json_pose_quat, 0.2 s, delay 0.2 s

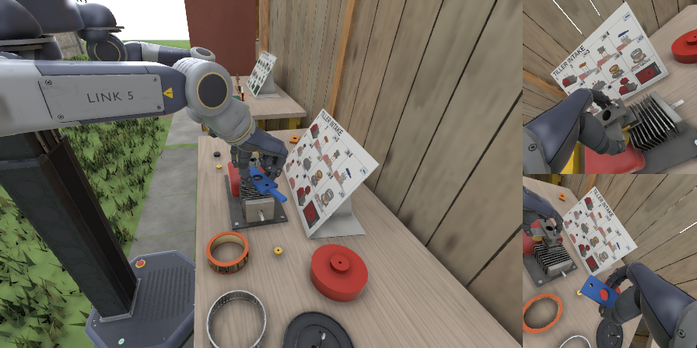R 464 -291 320, 0 0 -100, 91 42 0, 35, tips 15 22 124, 23 71 126, 6 72 125, -10 43 56, -22 42 51. L 485 4 185, 12 0 -99, -99 0 -12, 73, tips 16 -2 125, 24 -90 126, 6 -91 125, -10 -40 59, -21 -40 54. Base. Camera 380 -688 606, 18 81 -56, 98 -21 1
{"right": {"position": [0.464, -0.291, 0.320], "rotation": [0.002, -0.536, -0.844, 0.000], "gripper": 0.035, "thumb": [0.015, 0.022, 0.124], "index": [0.023, 0.071, 0.126], "middle": [0.006, 0.072, 0.125], "ring": [-0.010, 0.043, 0.056], "little": [-0.022, 0.042, 0.051]}, "left": {"position": [0.485, 0.004, 0.185], "rotation": [0.042, -0.706, 0.705, -0.042], "gripper": 0.073, "thumb": [0.016, -0.002, 0.125], "index": [0.024, -0.090, 0.126], "middle": [0.006, -0.091, 0.125], "ring": [-0.010, -0.040, 0.059], "little": [-0.021, -0.040, 0.054]}, "base": [0.000, 0.000, 0.000]}

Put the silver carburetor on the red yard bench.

{"right": {"position": [0.464, -0.291, 0.321], "gripper": 0.020, "thumb": [0.018, 0.043, 0.119], "index": [0.022, 0.059, 0.123], "middle": [0.006, 0.063, 0.122], "ring": [-0.010, 0.044, 0.056], "little": [-0.021, 0.041, 0.051]}, "left": {"position": [0.485, 0.005, 0.195], "gripper": 0.058, "thumb": [0.016, -0.024, 0.124], "index": [0.023, -0.081, 0.126], "middle": [0.006, -0.080, 0.124], "ring": [-0.010, -0.041, 0.057], "little": [-0.021, -0.041, 0.052]}}
